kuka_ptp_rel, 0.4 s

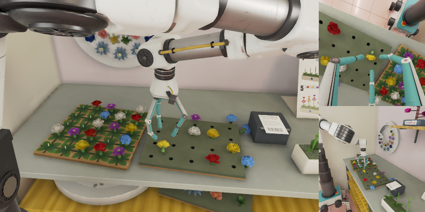R joints 67 67 -98 126 64 -72 -16, 421 -287 96, 0 1 -100, 17 98 1, 55, tips 0 -34 200, 29 17 199, -29 17 199. Torso joints 460. Base. Camera -250 -329 604, 85 7 -52, 9 -100 1

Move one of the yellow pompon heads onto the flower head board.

PTP_REL {A1 -1.35, A2 -0.29, A3 1.36, A4 -0.46, A5 -0.27, A6 -0.44, A7 11.70}
GRIP(55.3)
